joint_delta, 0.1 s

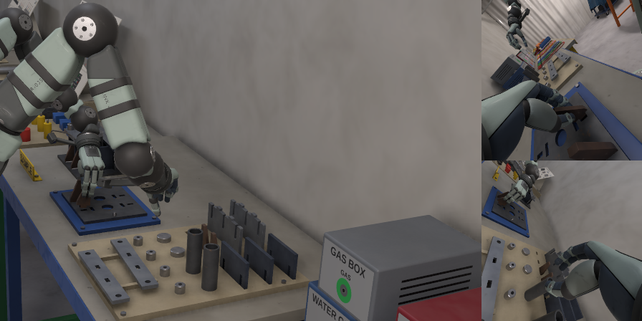R joints 144 8 -33 130 -69 1 -71, 438 -180 1044, 22 27 -94, 59 73 35, 30, tips 13 18 105, 20 61 105, 5 60 105, -8 34 56. L joints 126 39 0 102 -23 -45 -102, 409 232 915, -12 -18 -98, -1 98 -18, 3, tips 13 -31 104, 20 -47 105, 6 -47 105, -8 -36 47. Torso joints 762. Base. Camera -121 -1508 1645, 46 83 -33, 88 -46 7

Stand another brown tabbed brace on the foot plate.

R500500500500500500500501t500500500i500500500m500500500r500500500 L496505499501494505490497t502487495i498506498m499506497r500500500 B500500500
